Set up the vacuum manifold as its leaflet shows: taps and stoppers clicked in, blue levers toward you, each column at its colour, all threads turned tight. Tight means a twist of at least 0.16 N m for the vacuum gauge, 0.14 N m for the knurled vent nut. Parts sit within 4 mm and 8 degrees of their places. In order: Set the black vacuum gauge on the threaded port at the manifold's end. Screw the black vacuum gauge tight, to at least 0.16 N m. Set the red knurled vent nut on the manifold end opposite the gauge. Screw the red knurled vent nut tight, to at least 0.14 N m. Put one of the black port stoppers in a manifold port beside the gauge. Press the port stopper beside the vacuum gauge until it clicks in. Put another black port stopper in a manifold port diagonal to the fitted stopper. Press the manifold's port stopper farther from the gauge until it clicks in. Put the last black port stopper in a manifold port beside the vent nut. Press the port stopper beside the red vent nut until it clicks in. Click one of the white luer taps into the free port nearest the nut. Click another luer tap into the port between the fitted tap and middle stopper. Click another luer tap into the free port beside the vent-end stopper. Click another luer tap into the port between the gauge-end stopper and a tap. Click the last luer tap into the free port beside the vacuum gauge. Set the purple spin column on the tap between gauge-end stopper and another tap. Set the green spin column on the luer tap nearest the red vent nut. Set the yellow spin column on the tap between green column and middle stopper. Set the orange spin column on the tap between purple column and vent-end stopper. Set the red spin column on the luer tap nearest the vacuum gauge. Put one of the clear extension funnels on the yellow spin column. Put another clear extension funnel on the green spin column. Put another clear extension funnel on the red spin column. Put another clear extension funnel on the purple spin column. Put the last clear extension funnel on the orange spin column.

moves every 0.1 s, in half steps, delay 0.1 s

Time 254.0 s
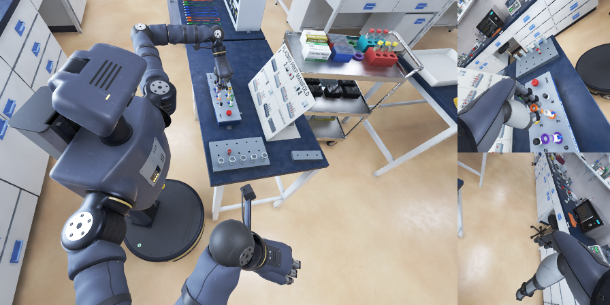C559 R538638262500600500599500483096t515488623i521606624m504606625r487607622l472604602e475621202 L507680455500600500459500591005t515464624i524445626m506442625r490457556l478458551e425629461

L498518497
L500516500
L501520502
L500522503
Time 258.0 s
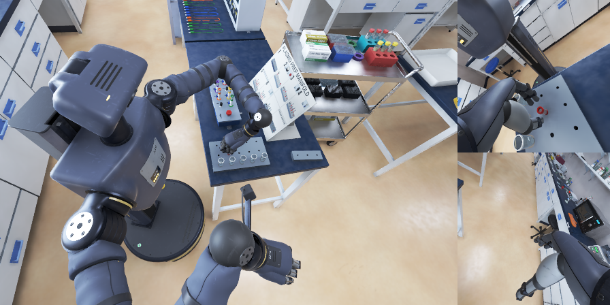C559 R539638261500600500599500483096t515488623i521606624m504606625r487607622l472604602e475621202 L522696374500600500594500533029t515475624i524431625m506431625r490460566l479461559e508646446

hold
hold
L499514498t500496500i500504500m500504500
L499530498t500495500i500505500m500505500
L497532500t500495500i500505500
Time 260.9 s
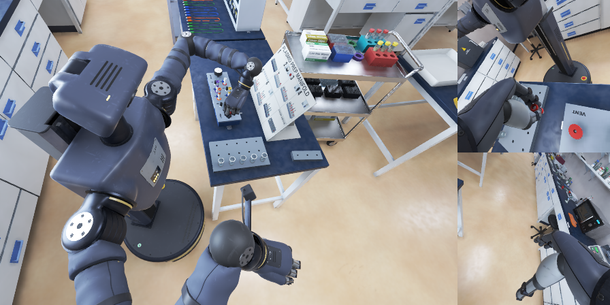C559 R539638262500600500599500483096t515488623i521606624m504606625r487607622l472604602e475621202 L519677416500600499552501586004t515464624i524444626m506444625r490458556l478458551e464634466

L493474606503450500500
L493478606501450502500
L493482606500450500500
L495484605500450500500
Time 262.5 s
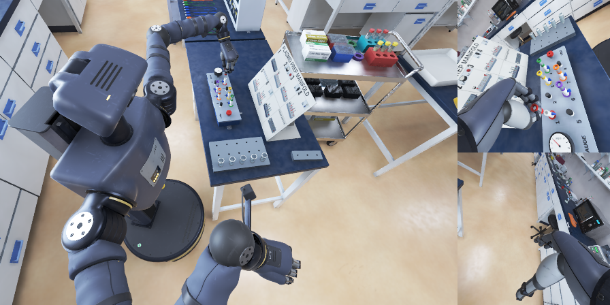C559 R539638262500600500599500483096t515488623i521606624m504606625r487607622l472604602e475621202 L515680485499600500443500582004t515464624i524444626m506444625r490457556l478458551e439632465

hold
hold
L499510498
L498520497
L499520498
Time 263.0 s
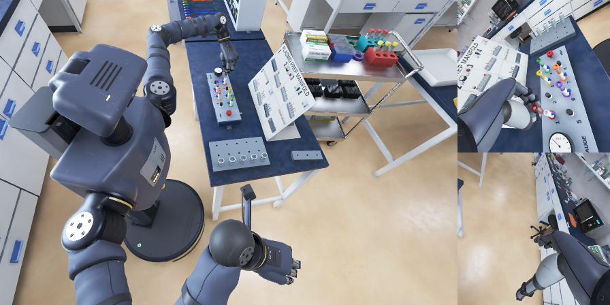C559 R539638262500600500599500483096t515488623i521606624m504606625r487607622l472604602e475621202 L514681485499600500444500583004t515464624i524444626m506444625r490457556l478458551e439632465

L500518500
L501518502
L500520503
L498514501
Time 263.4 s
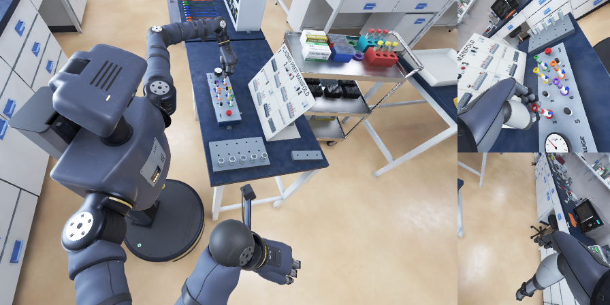C559 R538638262500600500599500483096t515488623i521606624m504606625r487607622l472604602e475621202 L514685485500600500444500583004t515464624i524444626m506444625r490457556l478458551e439633465

hold
hold
Lt501494499i499504499m500503499
L500500503t501500500i500501500m500501500
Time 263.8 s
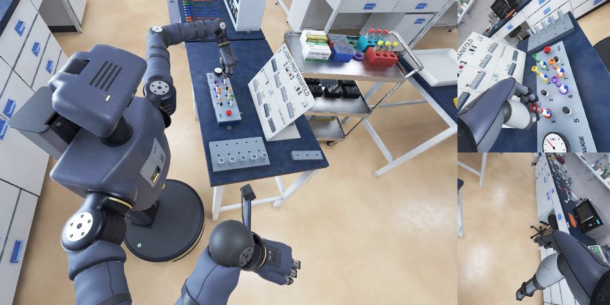C559 R538638261500600500599500483096t515488623i521606624m504606625r487607622l472604602e475621202 L514686485500600500444500583004t515464624i524445626m506444625r490457556l478458551e439633465

Lt500501500i500498500m500498500
L500500500t500502500i500497500m500497500
L500490500t500503500i500496500m500496500
L499478496500502500500t500508500i500490500m500491500r500501502l500501501
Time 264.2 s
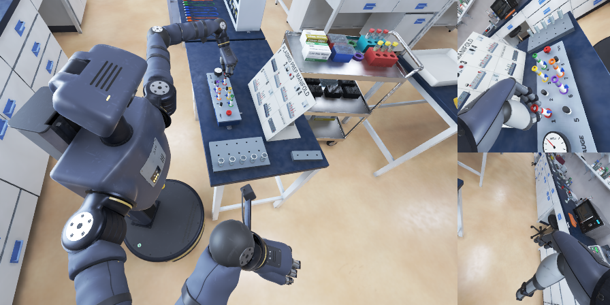C559 R538638261500600500599500483096t515488623i521606624m504606625r487607622l472604602e475621202 L514686485500600500444500583008t515466624i524443626m506443625r490457556l478458551e439633465

L499466476500508500500t500514500i500485500m500485500r500503503l501503503
L498458451500514500500t500511500r500502506l501502505
L498462426500522500500r500501504
L498470406500528500500r500500503l500500502
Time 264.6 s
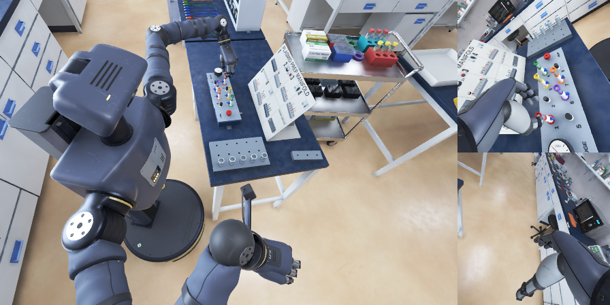C559 R539638262500600500599500483096t515488623i521606624m504606625r487607622l472604602e475621202 L514679478500600500450500587036t514479625i524428626m506428625r490460561l479461555e436631464

L498480396499530498500r500500502l500500503
L497486394499530498500r500500502
L498490393498532501500r500500502l500500503
L498494393498532501500r500500502
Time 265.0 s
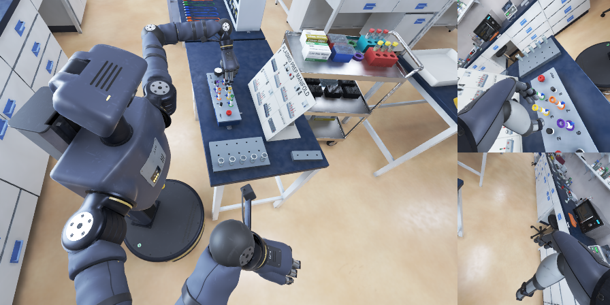C559 R538638262500600500599500483096t515488623i521606624m504606625r487607622l472604602e475621202 L514675456500600501471499596038t514480625i524427626m506427625r490460563l478461558e435631464

L498498393498532501500r500500502
L498500393499532498500l501500501e522510506
L497502394499532498500r500500501e530512507
L497502394498530501500
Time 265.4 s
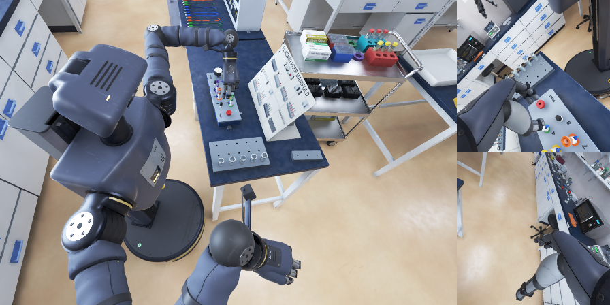C559 R539638262500600500599500483096t515488623i521606624m504606625r487607622l472604602e475621202 L514674436500600501491499600038t514480625i524426626m506427625r490460565l478461559e438632465

L498506393498530501500
L498508393498532501500
L498508393497532500500
L497510394499530498500
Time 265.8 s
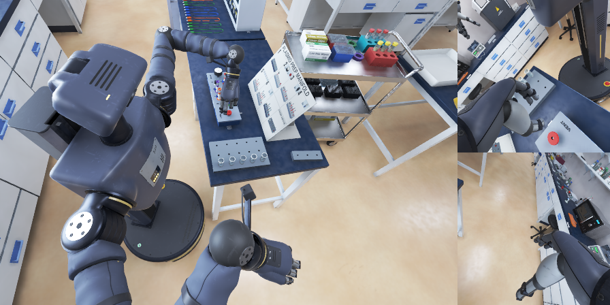C559 R538638262500600500599500483096t515488623i521606624m504606625r487607622l472604602e475621202 L513676413500600501515499599038t514480625i524426626m506427625r490460566l479461560e449633466

L497512394500530500500
L498514396498532501500
L498518396498532501500
L499522394499530498500
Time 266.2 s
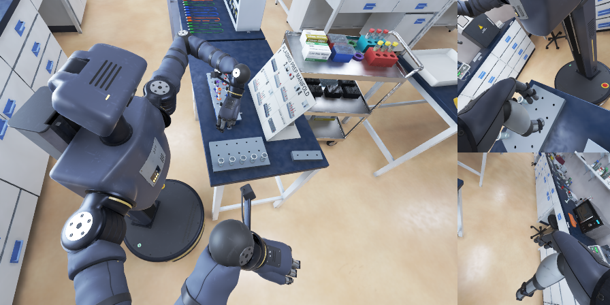C559 R538638262500600500599500483096t515488623i521606624m504606625r487607622l472604602e475621202 L513679387499600501541500591038t514480625i524426626m506427625r490460566l479461560e476636464

L498526396499530498500
L497530401497528500500e611520444
L498534416498524501500
L498538436499518498500
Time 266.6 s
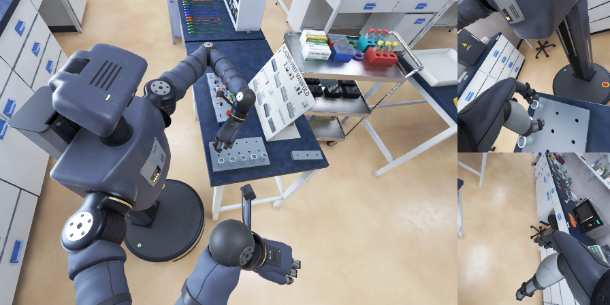C559 R539638262500600500599500483096t515488623i521606624m504606625r487607622l472604602e475621202 L512684368500600500557500582038t514480625i524426626m506427625r490460566l479461560e495640456

L498534461499512498500
L499524483
L499512496
L497504500500500500500
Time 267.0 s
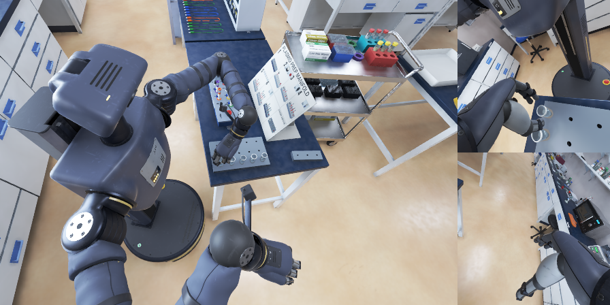C559 R539638261500600500599500483096t515488623i521606624m504606625r487607622l472604602e475621202 L513691358500600500565500576038t514480625i524426626m506426625r490460566l479461560e506644448

hold
L500500500
hold
hold
L501516502t501494500i500507499m500505500
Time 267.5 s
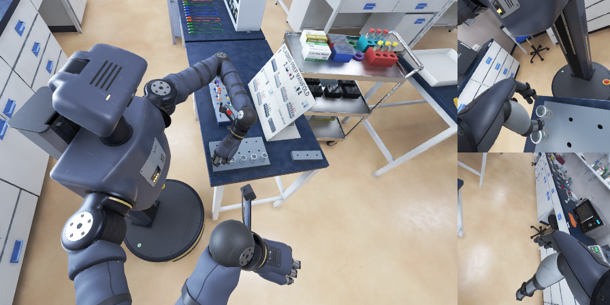C559 R539638261500600500599500483096t515488623i521606624m504606625r487607622l472604602e475621202 L512691358500600500565500576038t514480625i524426626m506426625r490460566l479461560e506644448

L500530500
L500532500i500506500m500505500
L500526500t500495500i500505500m500505500
L500518500t500496500i500505500m500505500
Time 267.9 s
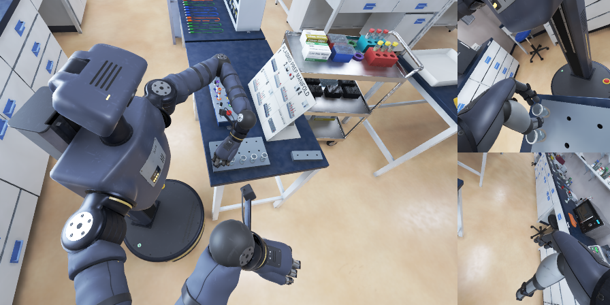C559 R539638261500600500599500483096t515488623i521606624m504606625r487607622l472604602e475621202 L512696358500600500565500576027t515474625i524433625m506431625r490460566l479461560e506646448

L500510500t500495500i500506500m500505500
Lt500498500i500503500m500505500
Lt500501500i499499500m500502500
Lt500495498i499502499m500501499
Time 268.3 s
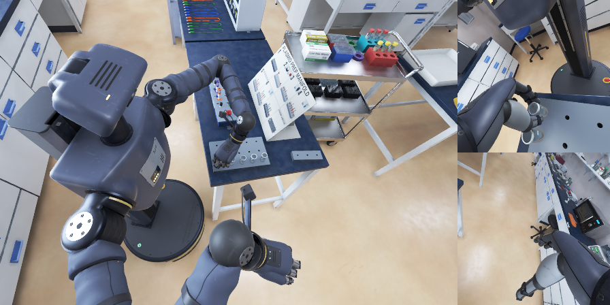C559 R538638261500600500599500483096t515488623i521606624m504606625r487607622l472604602e475621202 L512699358500600500565500576020t515472625i524438626m506437626r490460566l479461560e506647448

Lt501489497i499504498m500502498r500500497l500500498
Lt501492498i500504499m500501499
Lt501493498m500503499r500500497l501500497
L500498500t501493498i499505499m500504499r500500497l501499497
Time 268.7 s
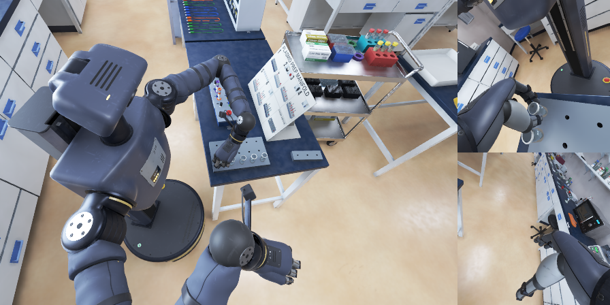C559 R539638262500600500599500483096t515488623i521606624m504606625r487607622l472604602e475621202 L513699358500600500565500576018t515470624i524438625m506436625r490460564l479461558e506647448

L500490500
L500478503r500500497l500500498
L499460516500496500500r500500497l500500498
L503448533500490500500l500500498
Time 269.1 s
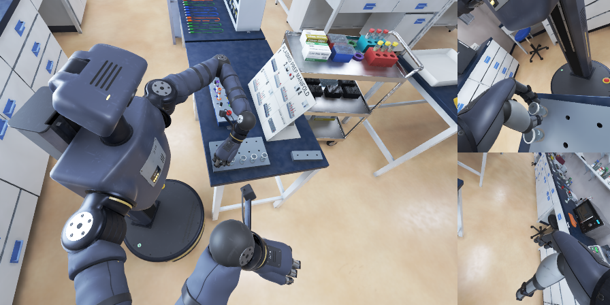C559 R539638261500600500599500483096t515488623i521606624m504606625r487607622l472604602e475621202 L513697358500600500565500576018t515471624i524438625m506437625r490460561l479460555e505646448

L505446559500482500500
L508450582500476500500r500499498l500499498
L508454595500472500500t501491498
L507460598500470500500t501490498
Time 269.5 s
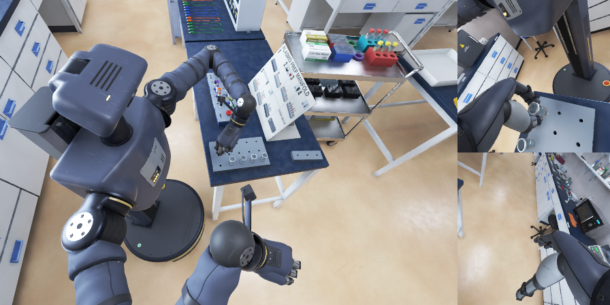C559 R539638261500600500599500483096t515488623i521606624m504606625r487607622l472604602e475621202 L514686370500600500555500583018t515471624i524438625m506437625r490460558l478460553e493641457

L507464598500470500500t501489497i499506498m500505498r500499499l500499499
L509464599501470502500
L511466600501470502500r499498499e411486518
L510470601501470502500e417492511
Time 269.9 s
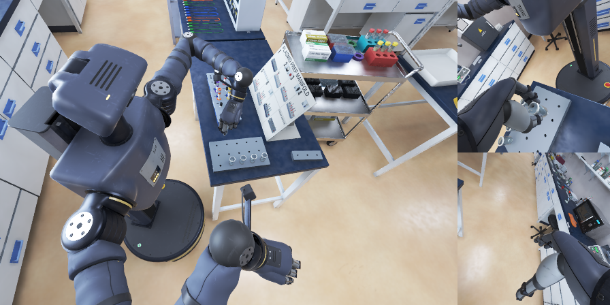C559 R538638261500600500599500483096t515488623i521606624m504606625r487607622l472604602e475621202 L515676394500600500532500595018t515470624i524438625m506437625r490459556l478458551e464634466

L509472599500470500500e425494505
L509472599500470500500e436496502
L510474601503470500500
L511476603503470500500
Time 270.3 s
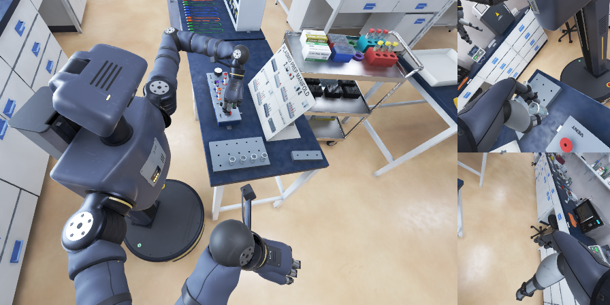C559 R538638262500600500599500483096t515488623i521606624m504606625r487607622l472604602e475621202 L517670416500600499510501599018t515470624i524438625m506437625r490457556l478458551e450633466

L509478604501470502500
L508480602500470500500
L508484602502470499500
L510488601503470500500
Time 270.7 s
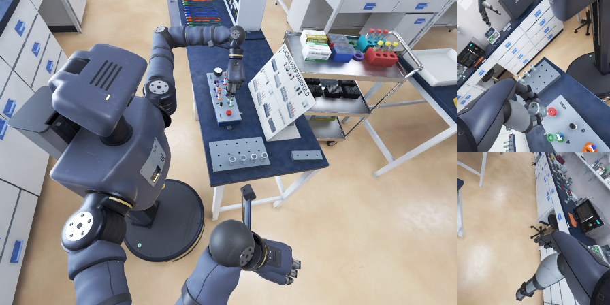C559 R539638262500600500599500483096t515488623i521606624m504606625r487607622l472604602e475621202 L519665438500600499488501599018t515470624i524438625m506437625r490457556l478458551e443632466

L510496591501472502500
L507504575501476502500
L505512549502486499500
L503514523502494499500
